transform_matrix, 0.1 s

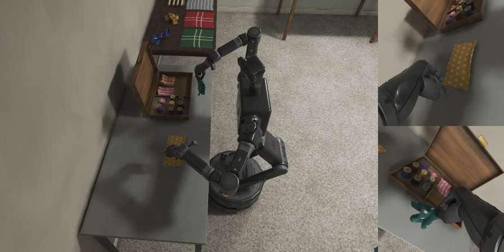R 338 -380 1003, 0 0 -100, 100 9 0, 0, tips 16 37 125, 17 50 125, 6 45 63, -10 43 56, -22 42 51. L 458 269 931, 0 0 -100, -67 74 0, 5, tips 15 -32 124, 16 -61 125, 7 -44 74, -9 -41 66, -21 -39 60. Base. Camera 281 1130 2336, 6 -62 -78, -100 -8 -2
right matrix: -0.094 0.996 -0.001 0.338 0.996 0.094 -0.001 -0.380 -0.001 -0.001 -1.000 1.003; gripper: 0.000; thumb: 0.016 0.037 0.125; index: 0.017 0.050 0.125; middle: 0.006 0.045 0.063; ring: -0.010 0.043 0.056; little: -0.022 0.042 0.051
left matrix: -0.740 -0.673 0.004 0.458 -0.673 0.740 0.001 0.269 -0.004 -0.002 -1.000 0.931; gripper: 0.005; thumb: 0.015 -0.032 0.124; index: 0.016 -0.061 0.125; middle: 0.007 -0.044 0.074; ring: -0.009 -0.041 0.066; little: -0.021 -0.039 0.060
base: 0.000 0.000 0.000

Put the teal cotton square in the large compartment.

right matrix: -0.051 0.999 -0.001 0.337 0.999 0.051 -0.001 -0.416 -0.001 -0.001 -1.000 0.997; thumb: 0.019 0.066 0.111; index: 0.023 0.020 0.108; middle: 0.006 0.044 0.064; little: -0.021 0.042 0.051
left matrix: -0.740 -0.673 0.003 0.458 -0.673 0.740 0.001 0.269 -0.003 -0.001 -1.000 0.931; gripper: 0.006; index: 0.016 -0.062 0.125
